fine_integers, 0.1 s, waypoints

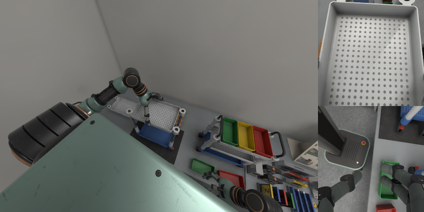R 231 -169 215, -1 42 -91, 94 32 14, 30, tips 0 -24 145, 12 23 146, -12 23 147. L 369 227 368, 8 -46 -89, -98 -18 0, 126, tips 0 88 137, 12 -86 139, -12 -88 138. Base. Head 33 55. Camera 112 40 878, 48 31 -82, 55 -84 0
23104,-16855,21548,-16263,-23354,-5033,2955,0,-2381,14511,1152,2302,14642,-1152,2267,14679,36890,22651,36775,21382,-17863,5265,12610,0,8784,13732,1151,-8566,13895,-1151,-8774,13750,0,0,0,5766,9600

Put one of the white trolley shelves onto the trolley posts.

23065,-16805,21568,-16264,-23329,-4987,3047,0,-2391,14509,1151,2366,14619,-1151,2288,14599,36616,22484,35970,21224,-17905,5211,12610,0,6135,14796,1151,-6736,14688,-1151,-6308,14801,47,-65,-1,5677,9600
